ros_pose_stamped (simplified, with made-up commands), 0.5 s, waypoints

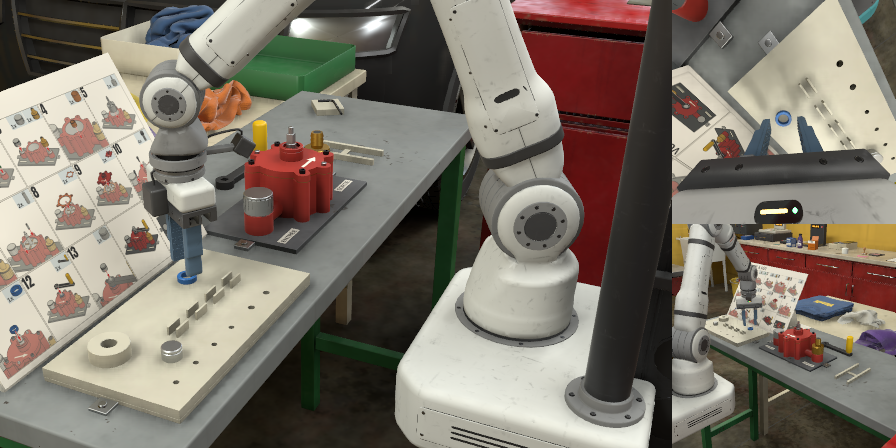R 465 183 34, 1 -1 -100, -84 55 -1, 38. Camera -94 989 558, 35 -83 -44, -92 -40 1
pose: {position: {x: 0.4648, y: 0.1827, z: 0.0338}, orientation: {x: 0.475, y: -0.880, z: 0.008, w: 0.001}}
gripper: {position: 0.0376}

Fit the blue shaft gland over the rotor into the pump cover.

pose: {position: {x: 0.4657, y: 0.1820, z: 0.0177}, orientation: {x: 0.471, y: -0.882, z: 0.001, w: -0.002}}
